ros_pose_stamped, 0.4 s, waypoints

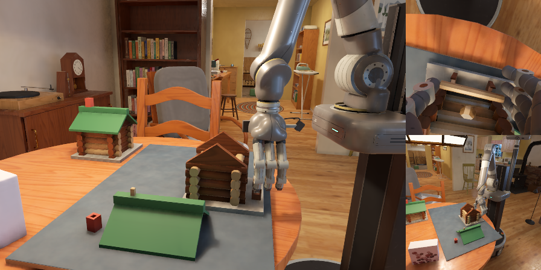R 353 87 85, 0 2 -100, 4 100 2, 106, tips 0 -70 176, 30 56 178, 0 59 178, -30 66 177. Base. Camera 566 832 404, -6 -96 -27, -100 5 2
pose: {position: {x: 0.3525, y: 0.0869, z: 0.0846}, orientation: {x: -0.019, y: -1.000, z: -0.011, w: 0.001}}
gripper: {position: 0.1057}
thumb: {thumb_x: 0.0000, thumb_y: -0.0699, thumb_z: 0.1760}
index: {index_x: 0.0303, index_y: 0.0564, index_z: 0.1780}
middle: {middle_x: 0.0000, middle_y: 0.0592, middle_z: 0.1780}
ring: {ring_x: -0.0303, ring_y: 0.0662, ring_z: 0.1774}
base: {forward: 0.0000, left: 0.0000, turn_left: 0.000}

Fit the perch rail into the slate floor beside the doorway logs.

pose: {position: {x: 0.3536, y: 0.0866, z: 0.0818}, orientation: {x: -0.015, y: -1.000, z: -0.010, w: 0.000}}
gripper: {position: 0.0908}
thumb: {thumb_x: 0.0000, thumb_y: -0.0653, thumb_z: 0.1766}
middle: {middle_x: 0.0000, middle_y: 0.0588, middle_z: 0.1780}
ring: {ring_x: -0.0303, ring_y: 0.0592, ring_z: 0.1784}
